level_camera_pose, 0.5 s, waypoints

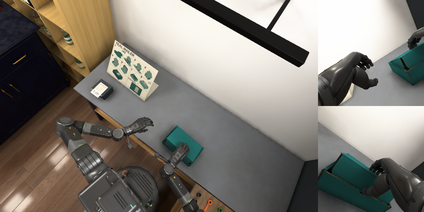R 249 1263 236, 32 87 37, 57 -49 66, 61, tips 15 9 124, 21 84 125, 4 84 125, -12 83 122, -28 86 109. L 32 1210 367, 63 75 20, -61 64 -47, 42, tips 15 -18 125, 21 -75 126, 4 -75 125, -12 -76 122, -28 -78 109. Base. Camera 1374, 8 91 40, 100 -8 0
R562816309532587537557451566061t500500500i500500500m500500500r500500500l500500500 L508803342563575520439564453042t500500500i500500500m500500500r500500500l500500500 B500500500

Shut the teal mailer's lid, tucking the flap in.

R563816309533586538556450566043t501510500i500496500m500499500r500496500l500495500 L508803342563575520439563452042
